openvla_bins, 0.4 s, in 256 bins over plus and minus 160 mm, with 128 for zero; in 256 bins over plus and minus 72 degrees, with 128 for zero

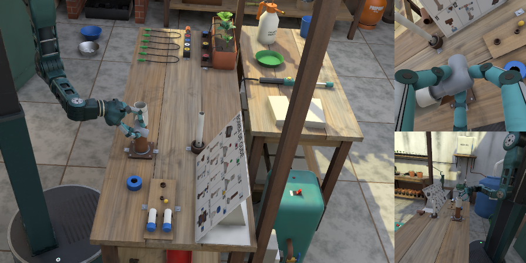R -223 -5 1608, 64 54 55, -65 76 1, 30, tips 0 -23 150, 20 11 150, -21 12 151. Base. Camera 1253, 7 -76 -65

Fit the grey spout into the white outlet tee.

131 131 124 124 84 176 25 128 128 128 128 128 128 128 128 128 128 128 128
